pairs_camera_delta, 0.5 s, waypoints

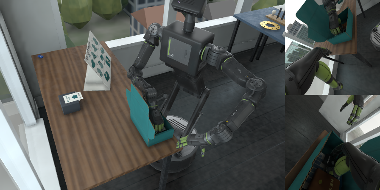R 84 207 1434, -11 82 57, 44 55 -71, 39, tips 14 17 124, 21 71 126, 4 71 126, -13 67 122, -27 67 109. L 249 284 1227, -16 81 57, 88 38 -29, 96, tips 15 17 120, 21 -110 121, 4 -111 123, -12 -111 119, -28 -108 100. Base. Camera 1134, 3 -75 -66

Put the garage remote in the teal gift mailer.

R: position x=+0 y=+0 z=+1 rotation rx=+0.2 ry=+0.1 rz=-0.1 grip=+15 thumb thumb_x=+1 thumb_y=-7 thumb_z=+0 index index_x=+0 index_y=+9 index_z=+0 middle middle_x=+0 middle_y=+9 middle_z=+0 ring ring_x=+0 ring_y=+13 ring_z=+0 little little_x=+0 little_y=+14 little_z=+0 | L: position x=+0 y=+0 z=+0 thumb thumb_x=+0 thumb_y=+0 thumb_z=+0 middle middle_x=+0 middle_y=-1 middle_z=+0 ring ring_x=+0 ring_y=+1 ring_z=+0 little little_x=+0 little_y=+0 little_z=+0 | base forward=+0 left=+0 turn_left=+0.0
